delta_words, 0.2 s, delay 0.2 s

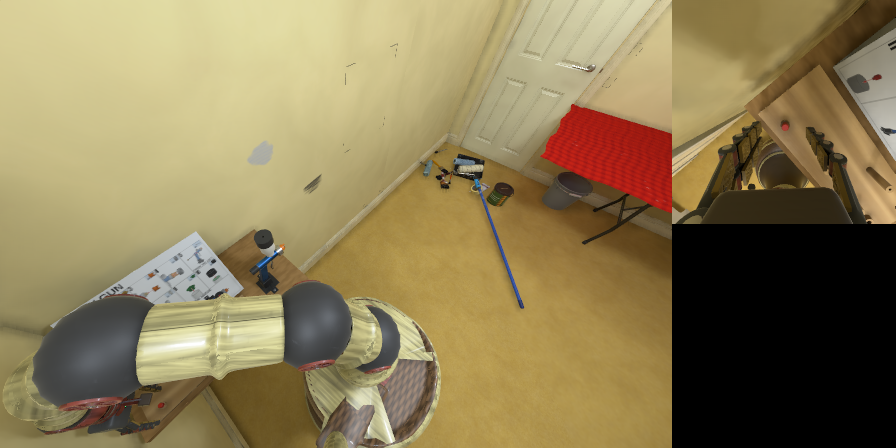R -529 878 -4, -1 100 0, -20 0 98, 70. Base. Camera 950, 0 80 60, 100 -1 0

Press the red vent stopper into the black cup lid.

R left 1 down 15 away 2 cw 1 close 40 B500500500
